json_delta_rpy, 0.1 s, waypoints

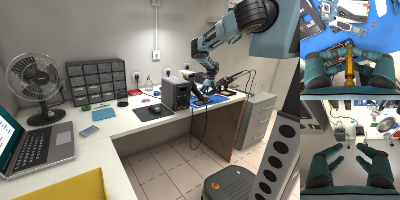R 475 -218 1172, 57 0 -82, 0 100 0, 30, tips 18 -23 131, 19 23 131, -19 23 131, -19 -23 131. L 433 -21 789, 0 0 -100, -38 -93 0, 4, tips 19 10 109, 19 -10 109, -19 -5 107, -19 6 107. Base. Camera -335 847 1214, 83 -41 -39, -45 -89 -2

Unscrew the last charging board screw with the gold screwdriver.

{"right": {"position": {"x": 0.5, "y": 0.1, "z": -0.1}, "index": {"index_x": 0.0, "index_y": 0.1, "index_z": 0.9}, "middle": {"middle_x": 0.0, "middle_y": 0.9, "middle_z": 0.0}, "ring": {"ring_x": 0.0, "ring_y": -0.5, "ring_z": 0.1}}, "left": {"position": {"x": -1.9, "y": -8.3, "z": -1.6}, "rotation": {"roll": 0.1, "pitch": 0.1, "yaw": 26.4}, "grip": 0.00, "thumb": {"thumb_x": 0.0, "thumb_y": -4.8, "thumb_z": -2.9}, "index": {"index_x": 0.0, "index_y": 8.4, "index_z": -5.7}, "middle": {"middle_x": 0.0, "middle_y": 5.7, "middle_z": -3.9}, "ring": {"ring_x": 0.0, "ring_y": -5.7, "ring_z": -3.9}}, "base": {"forward": -0.1, "left": 0.0, "turn_left": 0.0}}
